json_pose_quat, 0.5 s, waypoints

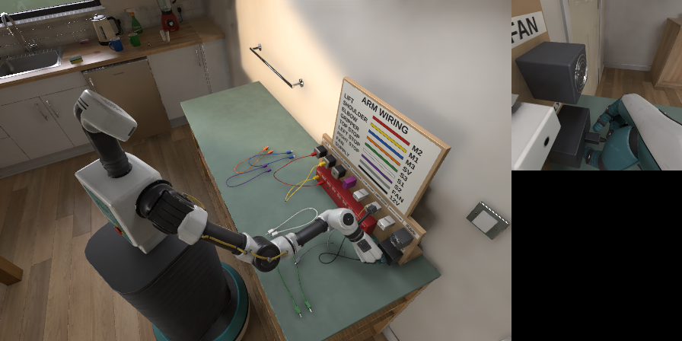R 471 -694 53, 48 -33 -81, -57 -82 0, 14, tips 14 27 124, 15 68 125, 7 44 69, -10 40 62, -22 40 57. Base. Camera -160 -678 1039, 51 47 -72, 62 -78 -6
{"arm": {"position": [0.471, -0.694, 0.053], "rotation": [0.093, 0.909, -0.284, 0.291], "gripper": 0.014, "thumb": [0.014, 0.027, 0.124], "index": [0.015, 0.068, 0.125], "middle": [0.007, 0.044, 0.069], "ring": [-0.010, 0.040, 0.062], "little": [-0.022, 0.040, 0.057]}, "base": [0.000, 0.000, 0.000]}

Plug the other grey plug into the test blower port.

{"arm": {"position": [0.466, -0.691, 0.064], "rotation": [0.093, 0.908, -0.284, 0.292], "gripper": 0.015, "thumb": [0.015, 0.026, 0.124], "middle": [0.006, 0.043, 0.072], "ring": [-0.010, 0.040, 0.066], "little": [-0.021, 0.039, 0.059]}}
